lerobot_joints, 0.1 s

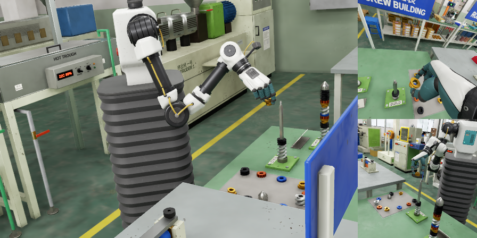R joints 11 11 125 -18 -104 68, 433 -342 280, 33 13 -94, 36 -93 0, 17, tips 15 25 124, 16 69 125, 6 45 63, -10 42 56, -22 42 51. Torso joints 410. Base. Camera 38 -1714 728, 4 94 -33, 99 -8 -11
{"j1.pos": 10.5, "j2.pos": 11.0, "j3.pos": 124.9, "j4.pos": -17.9, "j5.pos": -103.5, "j6.pos": 68.0, "grip.pos": 18, "thumb_x.pos": 14.9, "thumb_y.pos": 24.7, "thumb_z.pos": 124.1, "index_x.pos": 15.7, "index_y.pos": 69.1, "index_z.pos": 125.3, "middle_x.pos": 6.4, "middle_y.pos": 45.3, "middle_z.pos": 62.8, "ring_x.pos": -10.0, "ring_y.pos": 42.1, "ring_z.pos": 56.1, "little_x.pos": -22.1, "little_y.pos": 41.7, "little_z.pos": 50.7, "t1.pos": 409.9, "forward.pos": 0.0, "left.pos": 0.0, "turn_left.pos": 0.0}

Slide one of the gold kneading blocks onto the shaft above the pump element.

{"j1.pos": 18.5, "j2.pos": 2.4, "j3.pos": 116.5, "j4.pos": -26.7, "j5.pos": -101.8, "j6.pos": 64.4, "grip.pos": 2, "thumb_x.pos": 16.1, "thumb_y.pos": 38.1, "thumb_z.pos": 121.1, "index_x.pos": 17.2, "index_y.pos": 55.6, "index_z.pos": 122.1, "middle_x.pos": 6.5, "middle_y.pos": 44.6, "middle_z.pos": 62.4, "ring_x.pos": -10.5, "ring_y.pos": 41.6, "ring_z.pos": 56.7, "little_x.pos": -21.8, "little_y.pos": 41.7, "little_z.pos": 50.6, "t1.pos": 409.9, "forward.pos": 0.0, "left.pos": -0.1, "turn_left.pos": 0.0}
